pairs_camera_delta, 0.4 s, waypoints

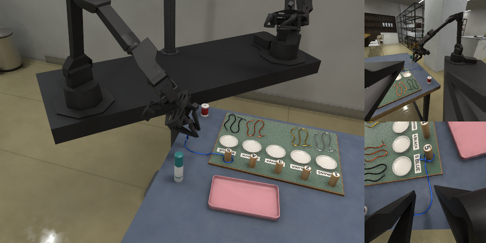R 39 29 918, 52 72 46, -19 63 -76, 30. L 328 -341 1105, -74 46 -48, -64 -28 72, 66. Camera 1456, 2 -80 -60

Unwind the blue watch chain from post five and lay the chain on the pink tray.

R: position x=+6 y=+61 z=+39 rotation rx=-4.9 ry=-3.0 rz=+0.9 | L: position x=+0 y=+0 z=+0
